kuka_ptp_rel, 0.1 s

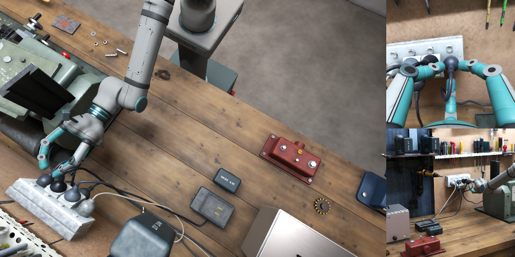R joints 81 -12 80 54 14 -33 115, 36 -802 244, 2 -100 1, -80 -2 -60, 33, tips 0 -22 179, 25 14 179, -24 15 179. Camera 394 -645 867, -14 23 -96, 85 53 0

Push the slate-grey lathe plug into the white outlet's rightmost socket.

PTP_REL {A1 -0.23, A2 -3.63, A3 1.26, A4 3.13, A5 0.14, A6 -0.78, A7 -0.02}
GRIP(33.9)
